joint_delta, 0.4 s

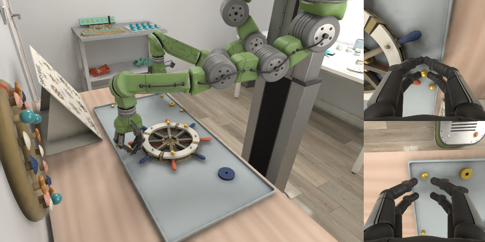R joints 31 -40 87 65 121 147 1, 371 -372 54, 0 0 -100, 1 100 0, 25, tips 18 -21 147, 18 21 147, -18 20 147, -18 -20 147. L joints -19 53 18 19 144 110 -17, 661 -3 37, 0 0 -100, 100 0 0, 0, tips 19 4 146, 18 -7 146, -18 -13 146, -18 13 146. Torso joints 656. Base. Camera 881 723 630, -43 -72 -54, -87 50 3

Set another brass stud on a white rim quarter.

R500511471519499501499499t500500500m500500500r500500500 L510369686518441610430501t500499499i500503499m500503499r500497499 T506 B500500500
